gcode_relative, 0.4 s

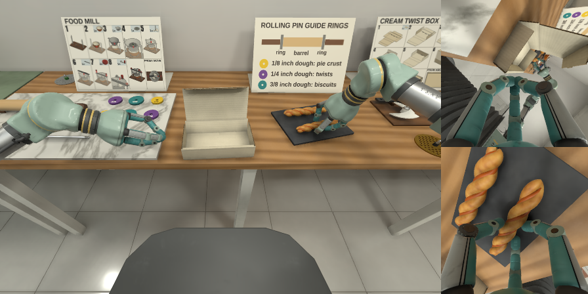R 631 -357 32, 31 10 -95, -91 -28 -32, 32, tips 0 -28 146, 17 13 145, -17 13 145. L 509 173 97, 23 -83 -51, 90 -2 44, 0, tips 0 7 146, 5 -2 147, -5 -2 147. Base. Head 0 46. Camera 125 0 464, 68 0 -73, 0 -100 0

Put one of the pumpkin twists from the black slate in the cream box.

T1 G91 G1 X-1.1 Y-0.3 Z13.0 A0.2 B-0.7 C0.0 S12.1
T1 M100 (index) -1.3 -1.0 -0.9
T1 M100 (middle) 1.2 -0.9 -0.9
T2 G91 G1 X0.0 Y0.0 Z0.0 A0.0 B0.0 C0.0 S36.6
